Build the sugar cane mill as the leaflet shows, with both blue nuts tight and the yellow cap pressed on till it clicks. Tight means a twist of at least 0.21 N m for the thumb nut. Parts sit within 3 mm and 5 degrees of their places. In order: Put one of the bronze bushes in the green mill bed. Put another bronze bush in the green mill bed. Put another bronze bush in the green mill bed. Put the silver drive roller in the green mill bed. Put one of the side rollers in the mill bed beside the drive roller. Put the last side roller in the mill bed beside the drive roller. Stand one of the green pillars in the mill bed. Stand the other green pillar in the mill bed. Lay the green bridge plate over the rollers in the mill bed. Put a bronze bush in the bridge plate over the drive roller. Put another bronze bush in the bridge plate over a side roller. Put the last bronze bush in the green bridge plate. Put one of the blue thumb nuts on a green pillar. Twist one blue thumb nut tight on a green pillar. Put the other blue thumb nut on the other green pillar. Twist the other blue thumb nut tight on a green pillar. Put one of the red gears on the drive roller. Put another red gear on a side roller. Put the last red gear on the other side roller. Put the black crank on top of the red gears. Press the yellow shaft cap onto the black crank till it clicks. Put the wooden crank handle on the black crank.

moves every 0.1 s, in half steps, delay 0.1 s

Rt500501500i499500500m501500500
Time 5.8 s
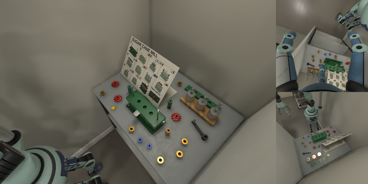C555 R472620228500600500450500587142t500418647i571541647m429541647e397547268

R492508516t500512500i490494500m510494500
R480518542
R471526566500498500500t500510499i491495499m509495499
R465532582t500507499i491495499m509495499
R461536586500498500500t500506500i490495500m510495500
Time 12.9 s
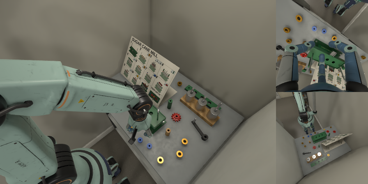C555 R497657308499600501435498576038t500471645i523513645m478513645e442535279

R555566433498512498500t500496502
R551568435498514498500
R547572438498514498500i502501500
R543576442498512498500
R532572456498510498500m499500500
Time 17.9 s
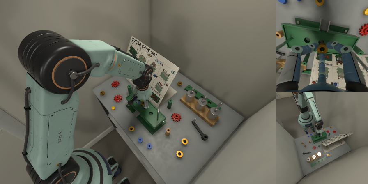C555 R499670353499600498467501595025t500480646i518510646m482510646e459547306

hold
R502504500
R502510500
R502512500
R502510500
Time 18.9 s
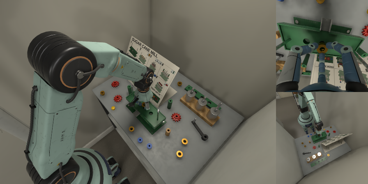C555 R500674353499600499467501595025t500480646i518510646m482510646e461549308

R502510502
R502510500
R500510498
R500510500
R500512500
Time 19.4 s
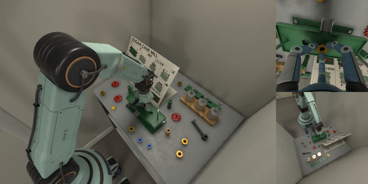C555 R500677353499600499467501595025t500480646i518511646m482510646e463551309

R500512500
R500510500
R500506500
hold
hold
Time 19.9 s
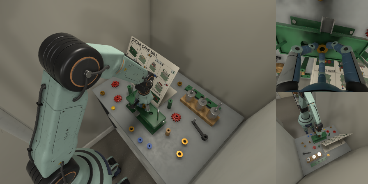C555 R500680353499600499467501595025t500480646i518510646m482510646e464552310

Rt500513494i483491491m516490492
Rt500504499i494497498m506496498
Rt500499500i501500500m499500500
Rt500497500i503501500m498501500
Rt500495499i504502499m496502499
Rt500493500i505503500m495504500
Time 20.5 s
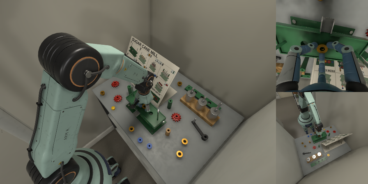C555 R500680353499600499467501595030t500477646i521512646m480511646e464552310

hold
hold
R500496500t500498500i502501500m497501500
R504470500
R512444500i501501500
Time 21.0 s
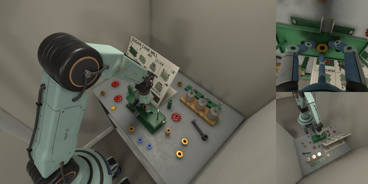C555 R500679353499600499467501595043t500470646i525514646m475515646e464552310

R536440502
R562450501500498500500
R586472499500494500500
R600492491500492500500
R600506471500492500500
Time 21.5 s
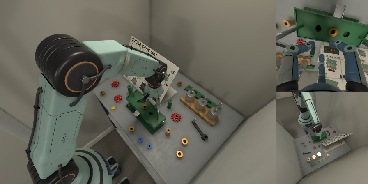C555 R516666353499600499465501594044t500470646i526515646m473515646e465550306

R589514451500492498500
R577520431500492498500
R567526419500492498500
R557528415500492498500
R551532411500492498500
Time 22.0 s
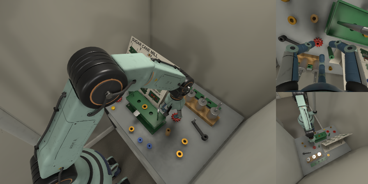C555 R538671336499600499458500591044t500470646i526515646m473515646e478556302

R545536408500494498500
R539538408500494498500
R533542412500492498500
R529544420500492498500
R519542446
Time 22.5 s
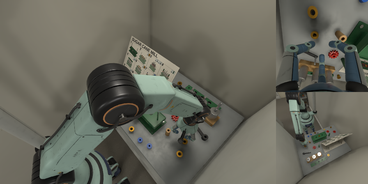C555 R549682312500600500451500587044t500470646i526515646m473515646e487560293

R510538474498498500500
R502524492
hold
hold
hold
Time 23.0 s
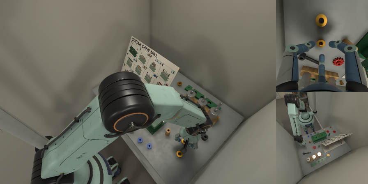C555 R551688306500600500450500586044t500470646i526515646m473515646e492564291

R506520504502500498500
R512542508
R508548506
R504542502
R500524500
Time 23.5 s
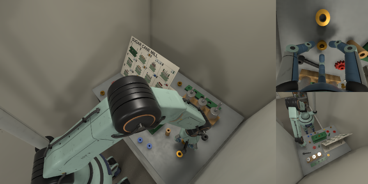C555 R552696307500600501450500586044t500470646i526515646m473515646e495569292

hold
hold
Rt500505500i496497500m505498500
Rt500511500i490494500m510495500
Rt500511500m510495500
Rt500501500i498499499m502498499
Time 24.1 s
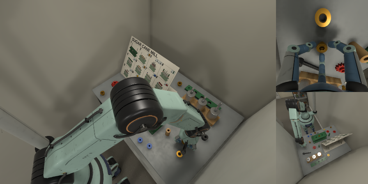C555 R552698307501600501450500586035t500475646i522513646m478513646e497571292

Rt500505497i491495495m509495495
Rt500512493i483490490m517490490
Rt500516492i480488489m520489489
hold
hold
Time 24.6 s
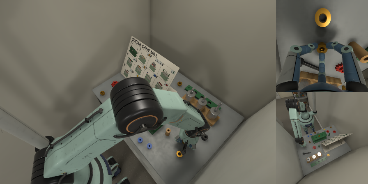C555 R552698307501600501450500586025t500479645i518510645m482510645e497571292

R496474500
R488448498
R462436496500502500500
R434436495500504500500
R414444495498506502500
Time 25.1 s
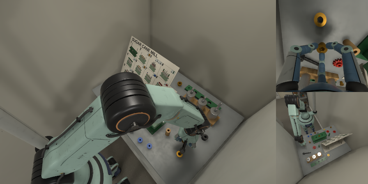C555 R549689307501600501450500587025t500479645i518510645m482510645e491564291

R404454495498506502500
R398462499500506502500
R396464505500506502500
R398466517
R402470531498504502500
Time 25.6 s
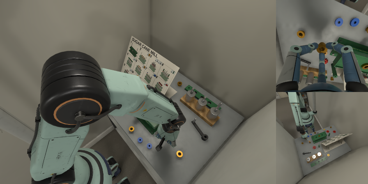C555 R523677307501600500455500589025t500479645i518510645m482510645e471547288

R411474549500506502500
R421478567500506502500
R435482583500506502500
R447486595500506502500
R461490604500506504500
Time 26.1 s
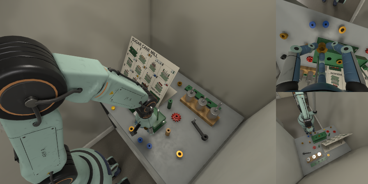C555 R500670321501600499460501591025t500479645i518510645m482510645e455540290

R473494608500506502500
R481498608502506502500
R485500610502506502500
R487506604
R491512590502504500500i482488490m519490490
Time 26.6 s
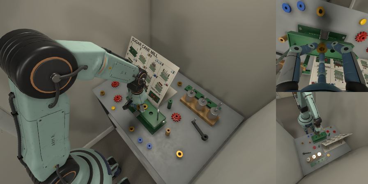C555 R493668350500600498465502594025t500479645i518510645m482510645e455544303

R495522558
R498528528
R500518508
R500506502
hold
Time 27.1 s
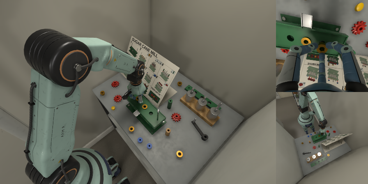C555 R491673363500600499467501594025t500479645i518510645m483510645e457550312

hold
hold
R500504500
R502508502498500500500
R502510502
R502512502
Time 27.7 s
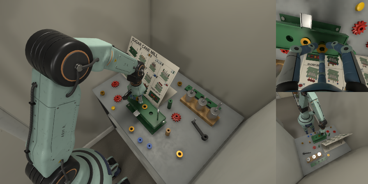C555 R491674363500600499466501594025t500479645i518510645m483510645e458551313

R500512500
R500510500
R500510500
R500512500
R500512500
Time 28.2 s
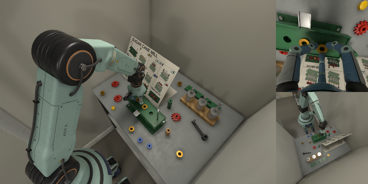C555 R492677364500600498466502594025t500479645i518510645m483510645e459552315

R500510500
hold
hold
Ri481489489m517489490
hold
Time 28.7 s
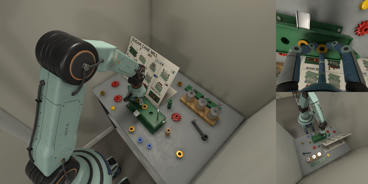C555 R492680364500600498466502594025t500479645i518510645m483510645e460553316

R500500500498500500500t500511495i485491492m513492493
Rt500504498i495497498m505498498
Rt500499500i501500500m500501500
Rt500497500i503501500m498502500
Rt500496500i503502500m497502500
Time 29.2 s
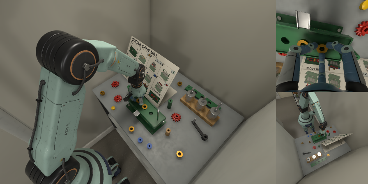C555 R492680364500600497466502594029t500478645i520511646m481511645e460553316

hold
Rt500497500i503502500m497502500
Rt500497501i503502501m497502501
R500498498t500496501i504503501m496502501
R498484494500502502500
